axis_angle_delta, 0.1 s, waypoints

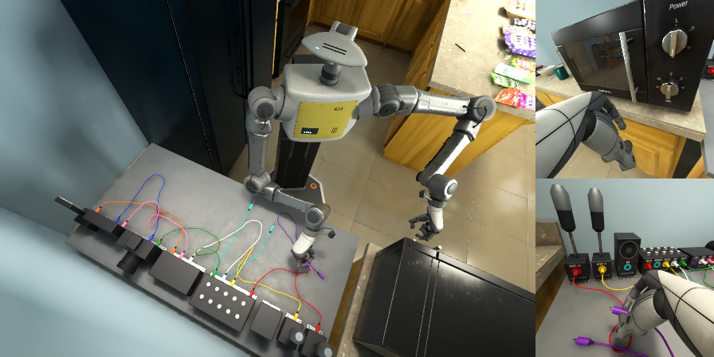R 606 -67 92, 42 28 -86, 52 -85 -2, 0, tips 18 41 122, 19 63 123, 7 49 68, -11 46 61. L 513 403 162, 10 -36 -93, -97 -26 0, 10, tips 17 -32 123, 18 -70 124, 7 -47 81, -11 -43 71. Base. Camera 795 -294 1229, -47 7 -88, 7 100 4

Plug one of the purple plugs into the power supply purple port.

right position: -1.1 -5.5 0.4; rotation: -0.02 0.03 -1.00 8.3; thumb: 0.5 3.6 -2.3; index: 0.8 -3.5 -2.8; middle: 0.0 0.0 0.0; ring: 0.0 0.0 0.0
left position: 0.0 0.1 0.1; rotation: -0.09 -0.04 -1.00 0.6; gripper: 1.1; thumb: 0.0 0.0 0.0; index: 0.0 0.0 0.0; middle: 0.0 0.0 0.0; ring: 0.0 0.0 0.0
base: 0.0 0.0 0.0
